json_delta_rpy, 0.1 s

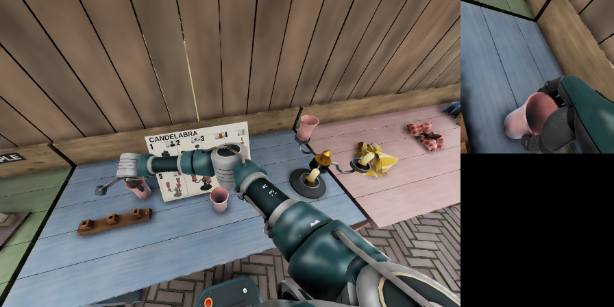R 567 285 84, 1 0 -100, 77 64 0, 56, tips 15 11 124, 21 82 126, 4 83 126, -13 79 122, -28 84 109. Base. Camera 132 -20 662, 66 -17 -74, -25 -97 0

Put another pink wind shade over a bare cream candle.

{"arm": {"position": {"x": -0.4, "y": 0.3, "z": 8.4}, "grip": 0.44, "thumb": {"thumb_x": 1.0, "thumb_y": 9.3, "thumb_z": 0.0}, "index": {"index_x": 0.1, "index_y": -5.6, "index_z": 0.1}, "middle": {"middle_x": -0.1, "middle_y": 7.0, "middle_z": -0.6}, "ring": {"ring_x": 0.0, "ring_y": 6.9, "ring_z": 0.0}, "little": {"little_x": 0.0, "little_y": 5.3, "little_z": 0.0}}}
